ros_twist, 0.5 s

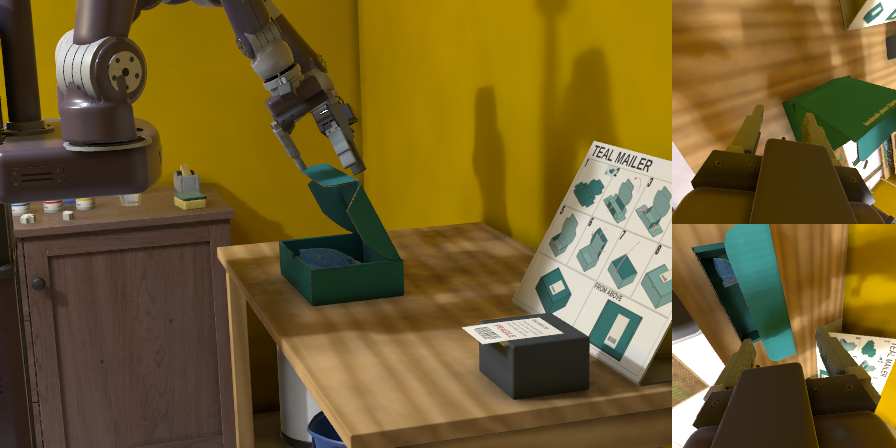R 439 -2 1038, 47 -1 -88, 88 -1 47, 88. L 554 236 966, 25 -52 -82, -49 -80 36, 56. Base. Camera -12 -1885 1322, 24 95 -21, 97 -25 -4

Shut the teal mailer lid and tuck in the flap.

right_twist: {linear: {x: -0.002, y: -0.013, z: 0.040}, angular: {x: -0.10, y: 0.17, z: -0.10}}
right_gripper: {position: 0.088}
left_twist: {linear: {x: -0.035, y: -0.048, z: 0.050}, angular: {x: -0.14, y: 0.40, z: 0.57}}
left_gripper: {position: 0.070}
cmd_vel: {linear: {x: 0.000, y: 0.000}, angular: {z: 0.000}}
